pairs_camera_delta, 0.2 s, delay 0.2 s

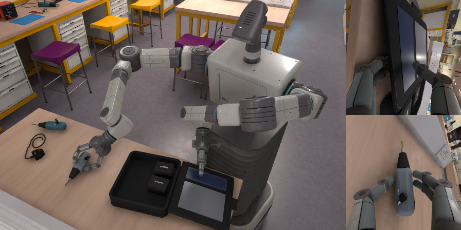R -379 204 1112, -72 69 4, -67 -67 -32, 39, tips 0 -28 145, 12 27 146, -12 29 146. L 115 233 1079, -7 96 -28, -11 -28 -95, 39, tips 0 28 146, 12 -27 147, -12 -27 147. Camera 1709, 1 -78 -63

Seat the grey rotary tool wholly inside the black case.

R: position x=+6 y=+0 z=-2 rotation rx=-0.5 ry=+1.9 rz=-2.4 grip=+20 thumb thumb_x=+0 thumb_y=-12 thumb_z=+0 index index_x=+0 index_y=+10 index_z=+0 middle middle_x=+0 middle_y=+9 middle_z=+0 | L: position x=+0 y=+1 z=+0 rotation rx=-0.2 ry=+0.1 rz=+0.0 grip=+2 thumb thumb_x=+0 thumb_y=+0 thumb_z=+0 index index_x=+0 index_y=-1 index_z=+0 middle middle_x=+0 middle_y=-5 middle_z=+1
